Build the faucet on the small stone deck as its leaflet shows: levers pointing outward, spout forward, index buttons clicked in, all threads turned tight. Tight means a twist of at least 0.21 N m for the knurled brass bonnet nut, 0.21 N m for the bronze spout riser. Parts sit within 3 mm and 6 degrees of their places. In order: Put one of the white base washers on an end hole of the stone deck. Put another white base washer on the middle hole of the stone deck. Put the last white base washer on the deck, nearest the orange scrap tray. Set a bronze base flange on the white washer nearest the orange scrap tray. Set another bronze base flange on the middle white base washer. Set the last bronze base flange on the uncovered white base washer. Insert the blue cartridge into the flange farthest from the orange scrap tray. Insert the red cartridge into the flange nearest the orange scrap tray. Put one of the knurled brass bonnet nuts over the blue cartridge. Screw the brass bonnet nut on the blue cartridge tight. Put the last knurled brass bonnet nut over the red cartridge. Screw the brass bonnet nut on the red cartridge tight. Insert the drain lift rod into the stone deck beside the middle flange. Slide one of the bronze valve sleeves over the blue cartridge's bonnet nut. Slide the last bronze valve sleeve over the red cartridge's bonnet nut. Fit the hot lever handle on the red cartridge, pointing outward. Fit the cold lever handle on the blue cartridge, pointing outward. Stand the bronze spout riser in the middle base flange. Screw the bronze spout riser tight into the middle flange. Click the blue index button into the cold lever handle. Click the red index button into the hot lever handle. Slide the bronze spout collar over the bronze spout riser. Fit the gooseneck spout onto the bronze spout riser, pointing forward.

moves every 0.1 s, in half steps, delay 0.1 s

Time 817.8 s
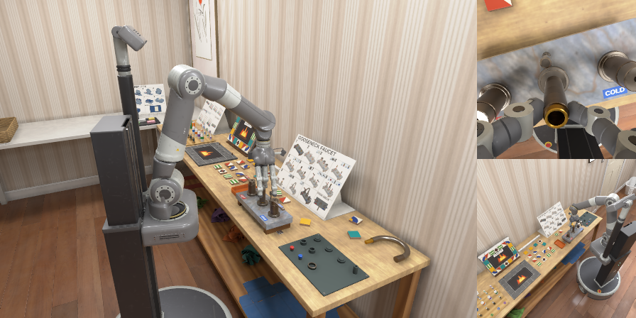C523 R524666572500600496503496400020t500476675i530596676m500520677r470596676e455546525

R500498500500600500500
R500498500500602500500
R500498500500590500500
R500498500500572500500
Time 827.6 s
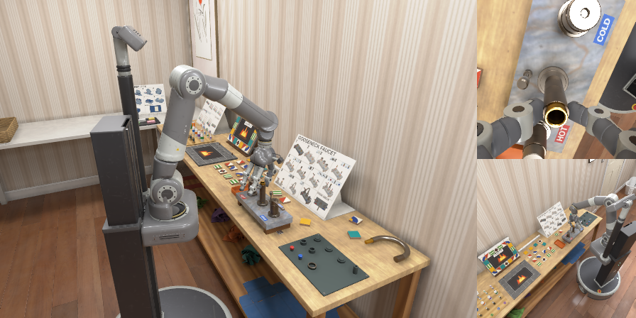C523 R524666572496600497419495441020t500476675i530603674m500520677r470594676e456547527

hold
R501498499500500500500
hold
Rt500524490m500465483
R499498499500498500500t500511496i500502499m500483494
R499498499500496500500t500499500i500501500m500500501
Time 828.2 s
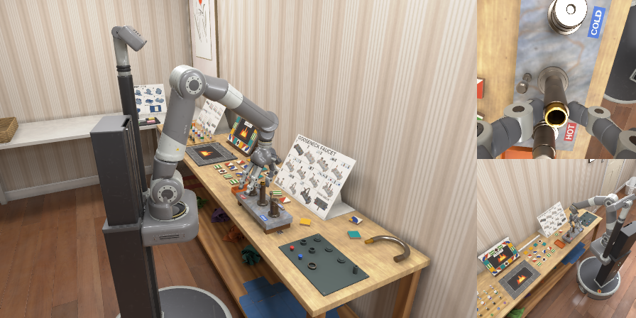C523 R524666572496600498415495448020t500476675i530603674m500520677r470594676e456547527

R500498497500494500500t500498500m500501500
R501500499500494500500t500497500m500503500
R500500500500492500500t500497499i500499500m500503499
R500500500500488500500t500497500i500502499m500504500r500504498
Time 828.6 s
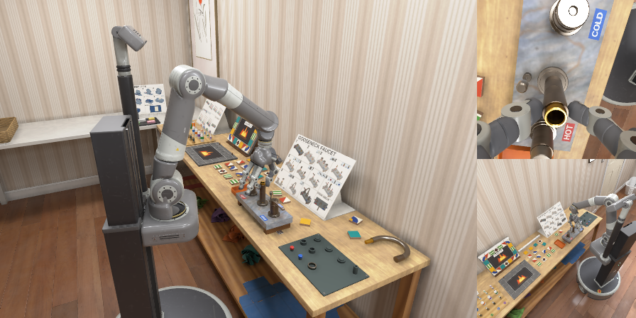C523 R524666572496600497417495445026t500473675i530603673m500522678r470594676e456547527

R500500500500470500500t500498500i500503498m500503500
R500500500500448500500i500512492m500503500r500515492
R500500500500426500500t500498501i500513490m500503501r500520488
R500500500500408500500i500513491r500519488
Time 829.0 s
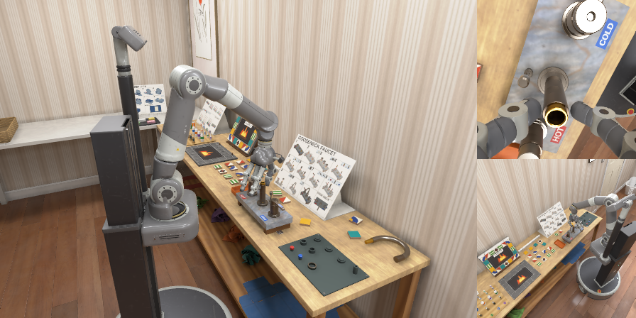C523 R524666572497600497432495427031t500471675i530605672m500526677r470600674e456547527

R500500500500400500500r500516489
R501500499500400500500i500513489m500501500e498498490
R500500500500400500500i500509492r500506495
R500500500500400500500i500508493
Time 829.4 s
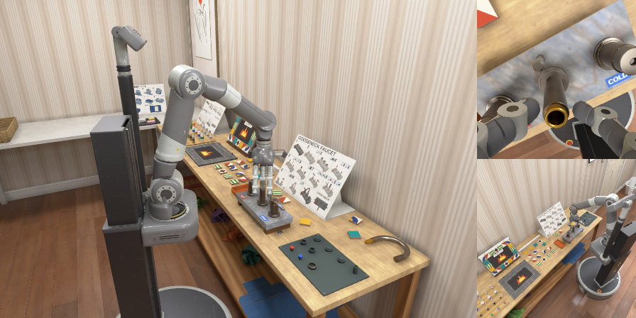C523 R524666572500600495500495400035t500470676i530617664m500528678r470622659e455546526

R500498500500402500500i500505496
R500498500500404500500i500503497r500504497
R500500500500406500500i500504496
R500500500500406500500r500503497
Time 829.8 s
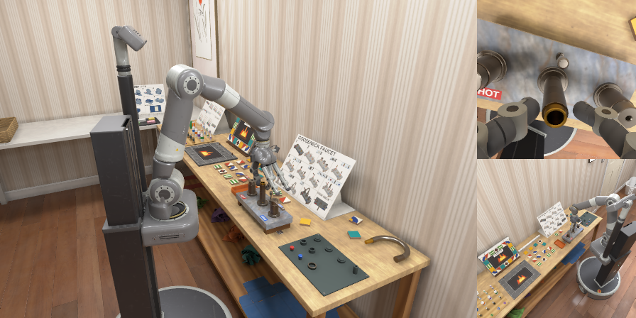C523 R525666572503600496569495427035t500470676i530622659m500528678r470622660e454546524

R500500500500406500500
R500500500500408500500
R500500500500408500500
R500500500500410500500
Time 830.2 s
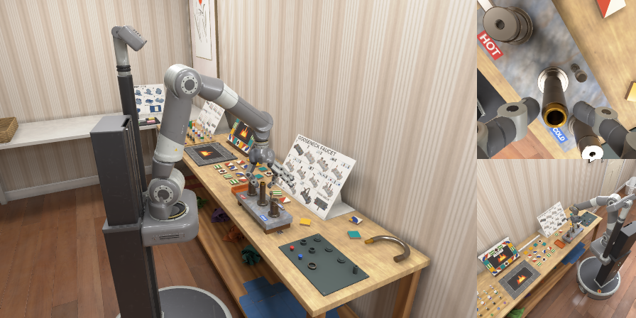C523 R525666572505600500599495491035t500470676i530625657m500528678r470625657e452545523

R500500500500410500500
R500500500499408501500e508500488
R500500500499410501500
R501500499500410500500
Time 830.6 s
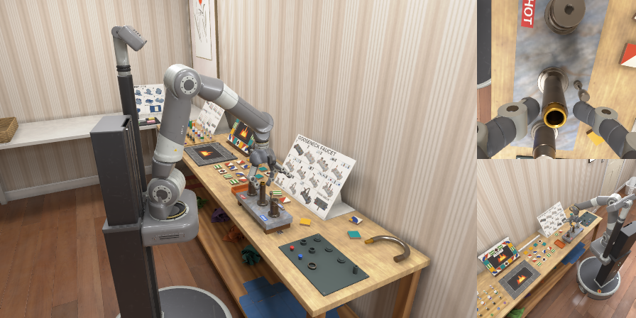C523 R524666572504600503581495558035t500470676i530625657m500528678r470625657e453545522

R500500500500410500500
R497500500500410500500
R500500500500408500500
R500498500500406500500
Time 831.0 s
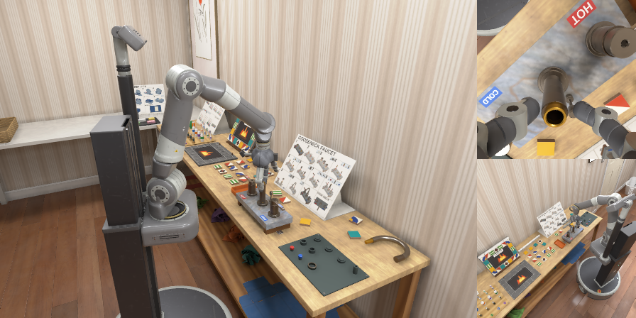C523 R524666572502600504524495597035t500470676i530625657m500528678r470625657e454546520

R500498500500404500500
R500500500499402501500e525506482
R500500500499402501500
R501500499500402500500
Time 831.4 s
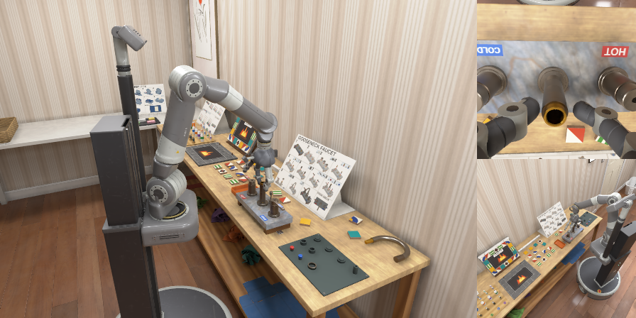C523 R524666572498600504452495588035t500470676i530625657m500528678r470625657e458547517

R499500499500408500500
R499500499500422500500
R500500500500448500500
R500500500500478500500
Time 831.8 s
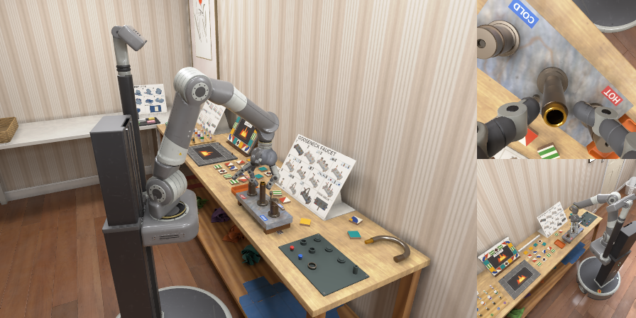C523 R524666572496600502407495537035t500470676i530625657m500528678r470625657e462548514

hold
hold
R500500500500504500500t500505500m500496500
R500500500500506500500m500495500
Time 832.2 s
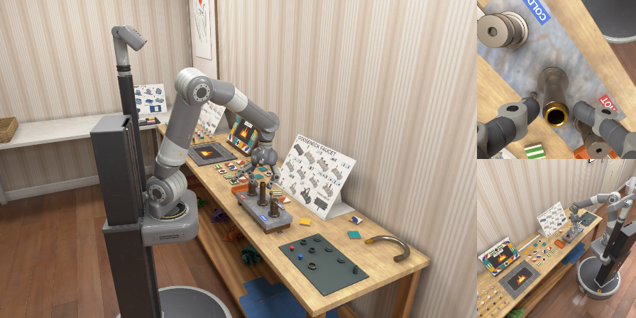C523 R524666572496600501404495527035t500470676i530625657m500528678r470625657e463548514

R500500500500506500500t500505500m500495500
R500500500500506500500t500505500m500495500
R500500500500508500500t500501500m500495500
R499500501500514500500m500495500
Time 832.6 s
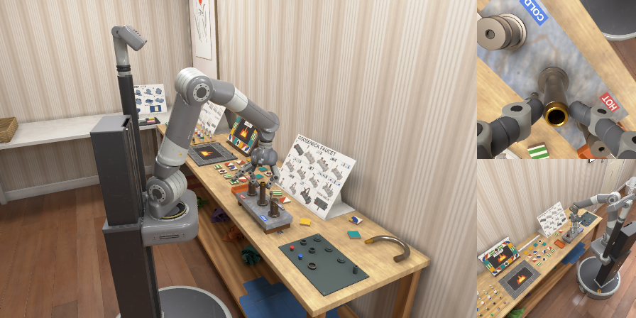C523 R524666572496600502405495532026t500474676i530625657m500523678r470625657e462548514

R499500501500534500500t500510496i500497503m500485494r500497503
R500500500500558500500t500522491i500493506m500471486r500493506
R500500500500578500500t500530486i500493506m500461478
R500498500500592500500t500529487i500492506m500462479r500492506
